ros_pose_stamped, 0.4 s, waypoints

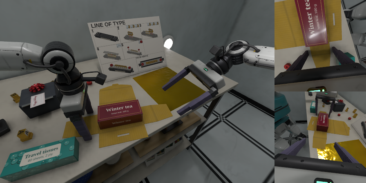R 497 -135 66, -18 74 -64, 97 24 0, 128. L 418 184 14, 0 0 -100, -97 -24 0, 108. Base. Camera 154 1 396, 76 1 -65, 1 -100 0
right_pose: {position: {x: 0.4967, y: -0.1348, z: 0.0663}, orientation: {x: -0.560, y: -0.713, z: -0.260, w: 0.334}}
right_gripper: {position: 0.1280}
left_pose: {position: {x: 0.4177, y: 0.1841, z: 0.0136}, orientation: {x: 0.786, y: -0.618, z: 0.000, w: 0.001}}
left_gripper: {position: 0.1077}
base: {forward: 0.0000, left: 0.0000, turn_left: 0.000}

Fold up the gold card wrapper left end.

right_pose: {position: {x: 0.4970, y: -0.1348, z: 0.0662}, orientation: {x: -0.560, y: -0.713, z: -0.260, w: 0.334}}
left_pose: {position: {x: 0.4178, y: 0.1842, z: 0.0120}, orientation: {x: 0.786, y: -0.618, z: 0.000, w: 0.000}}
left_gripper: {position: 0.0855}
base: {forward: -0.0001, left: 0.0000, turn_left: 0.000}
